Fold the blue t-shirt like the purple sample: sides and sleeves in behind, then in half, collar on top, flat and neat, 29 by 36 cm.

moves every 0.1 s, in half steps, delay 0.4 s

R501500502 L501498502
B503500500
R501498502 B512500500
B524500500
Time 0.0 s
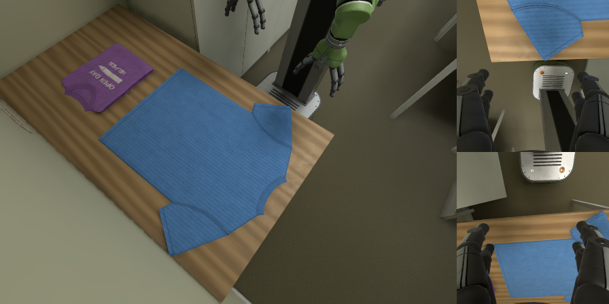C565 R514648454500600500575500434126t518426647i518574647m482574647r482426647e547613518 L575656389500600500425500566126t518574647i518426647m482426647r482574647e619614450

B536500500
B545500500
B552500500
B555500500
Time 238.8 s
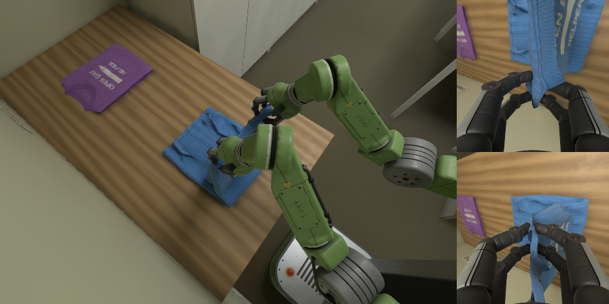C565 R523648350464589529570546445000t519492643i518508643m482508644r482492644e606629301 L492648311464589528570546445000t518508644i518494644m482493644r482509645e556629239

R472534522495500493500 L471534521495500493500r500462474
R472532522495500493500 L472532522495500493500
R473530521494500495500 L473530521495502493500
R475530520494500495500 L475530520495500493500
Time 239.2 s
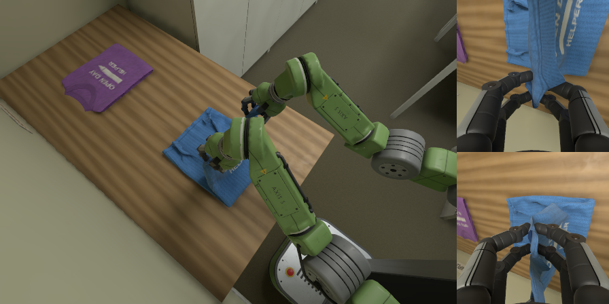C565 R516656355469592525572540443000t519492643i518508643m482508644r482492644e599627306 L485656316469592524572539443000t518508644i518494644m482493644r482509645e550627245

R477528519495500493500 L477528519495500493500
R478526518497500495500 L478526518497500495500
R480524517497500495500 L479524515497500495500
R482524515497500495500 L480522514497500495500
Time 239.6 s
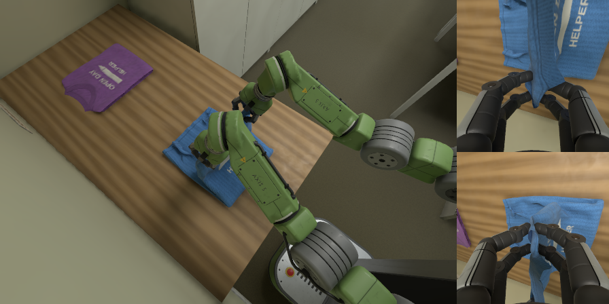C565 R510663360474594520574533442000t519492643i518508643m482508644r482492644e592623311 L479663321474594521574533442000t518508644i518494644m482493644r482509645e544624251

R482520515495500496500 L482520515497500495500
R485520513495500496500 L485520513497500495500
R486518512498500497500 L486518512497500495500
R488516511498500497500 L488516511498500497500
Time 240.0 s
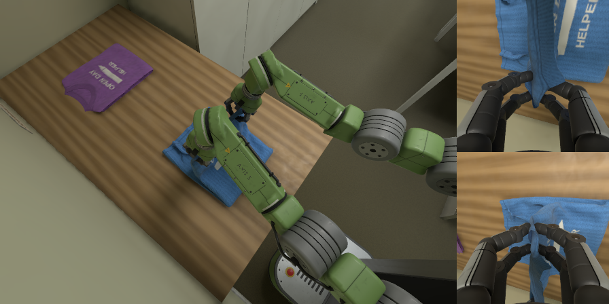C565 R505669363478596518575528441000t519492643i518508643m482508644r482492644e586619315 L474669325478596517576528441000t518508644i518494644m482493644r482509645e539620256

R490512507498500497500 L490512507499500498500
R495504503 L495506503
L500500500
L503496498500500500500
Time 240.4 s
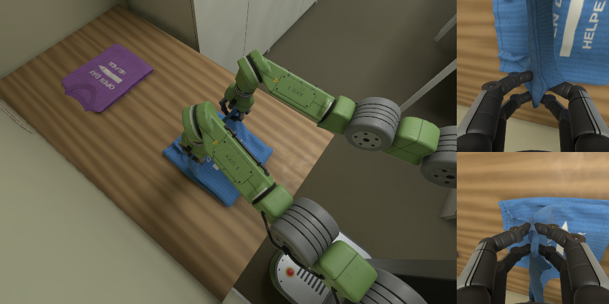C565 R502673366481597515576524440000t519492643i518508643m482508644r482492644e582615318 L471673327482597515576524440000t518508644i518494644m482493644r482509645e535616259

hold
L503498498
hold
hold
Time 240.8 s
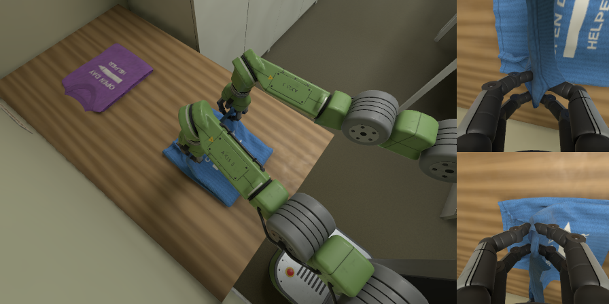C565 R500675367482597514576523440000t519492643i518508643m482508644r482492644e579611319 L470674328482597514577523440000t518508644i518494644m482493644r482509645e533614261

hold
R505496497
hold
hold
hold
